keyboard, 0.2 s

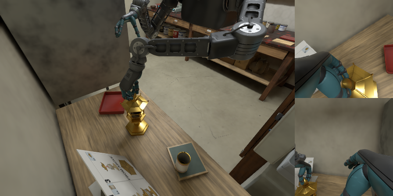R -106 265 821, 11 76 -64, -85 -26 -46, 96, tips 15 -12 123, 21 106 124, 4 106 125, -13 107 122. L -76 435 518, 20 97 16, 75 -26 61, 22, tips 15 -27 124, 24 -64 125, 7 -64 125, -10 -43 56. Camera 690, -1 66 75, 100 2 0

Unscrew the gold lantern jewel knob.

L> d1 q25 x15
